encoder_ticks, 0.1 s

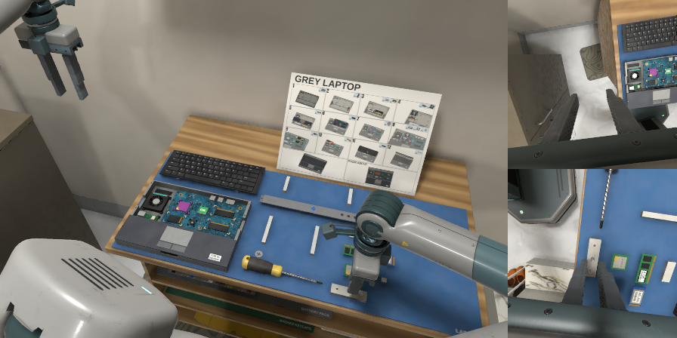R joints 103 77 -101 139 -87 89 -17, 386 -370 880, 0 0 -100, 98 -19 0, 20. L joints 122 34 -105 60 111 -106 15, 698 338 1154, 0 -1 -100, -19 -98 1, 52. Torso joints 606. Base. Camera -56 -180 1696, 69 6 -72, 8 -100 0
3222,2926,899,3633,1060,3063,1853,20,3434,2432,854,2728,3316,843,2217,52,606,0,0,2048

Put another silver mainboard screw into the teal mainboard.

3209,2925,892,3633,1044,3052,1855,20,3434,2432,854,2728,3316,843,2217,52,606,0,0,2048
